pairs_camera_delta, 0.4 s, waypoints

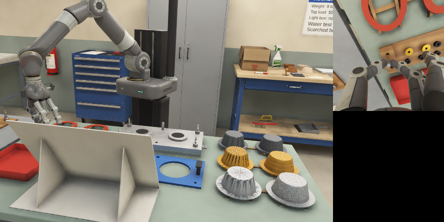R -583 43 1232, 0 96 29, 87 15 -48, 6, tips 0 -16 175, 30 97 175, 0 13 178, -30 97 175. Base. Camera 549, 4 -95 -32

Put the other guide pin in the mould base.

position x=+37 y=-38 z=-19 rotation rx=+0.1 ry=+0.1 rz=-0.1 grip=-6 thumb thumb_x=+0 thumb_y=+12 thumb_z=-5 index index_x=+0 index_y=-2 index_z=+1 middle middle_x=+0 middle_y=-20 middle_z=-10 ring ring_x=+0 ring_y=-2 ring_z=+1
